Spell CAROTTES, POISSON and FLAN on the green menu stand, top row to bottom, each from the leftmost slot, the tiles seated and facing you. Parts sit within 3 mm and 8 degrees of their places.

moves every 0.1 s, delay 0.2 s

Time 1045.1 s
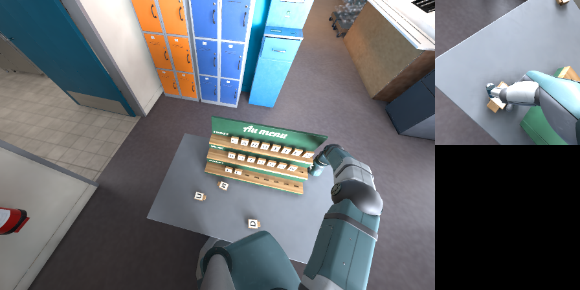C557 R642702345511580559486560421000t565548610i520542563m505540611e593598275 E570558

Rt491508501
Rt491508501i500500501m500504502
Rt492508500
Rt492508499
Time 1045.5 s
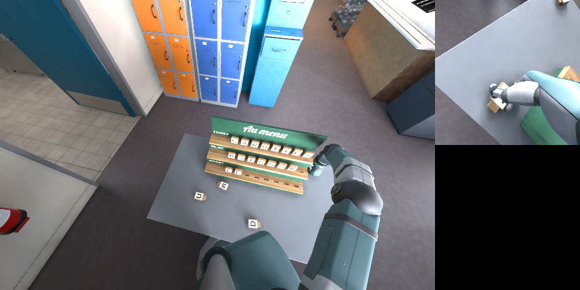C557 R642702345511580559486560421000t557555611i521542563m505541612e593598275 E570558

Rt492508499
Rt492508499
Rt494506500m500501501
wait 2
R499501499
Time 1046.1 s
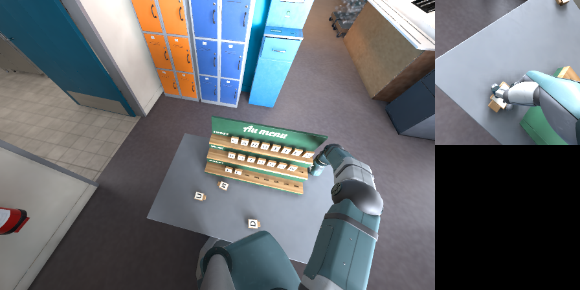C557 R642702345511580560486560422000t556556613i520542564m505543613e593598275 E570558

R499498499
R500494500
R500490500
R500486500
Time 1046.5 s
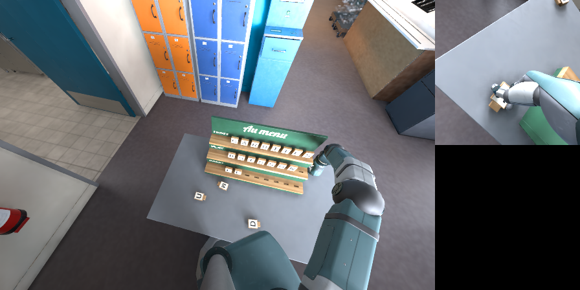C557 R642701345511580559486560421000t555557612i520542564m505544614e592596275 E570558

R500486500
R500491500
hold
hold
